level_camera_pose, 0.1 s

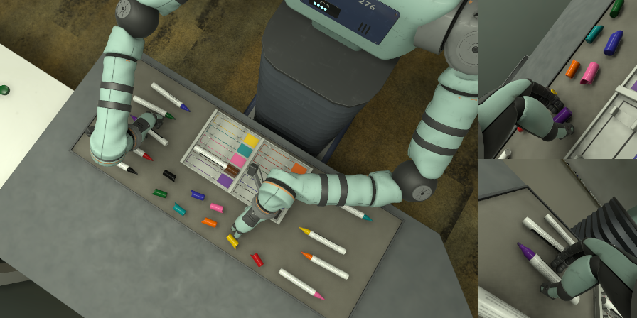R -237 1053 284, 0 100 0, 62 0 78, 28, tips 13 19 105, 18 59 105, 4 59 105. L 14 1053 43, 0 100 0, 67 0 74, 28, tips 13 -20 105, 17 -60 105, 3 -60 105. Base. Camera 1893, 0 98 19, 100 0 0
R441763321500600500562500578028t500500500i500500500m500500500 L504763261500600500567500574028t500500500i500500500m500500500 B500500500

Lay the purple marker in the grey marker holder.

R441764321500600500562500578022t500505500i500495500m500495500 L503763261500600500567500574021t500493500i500505500m500505500
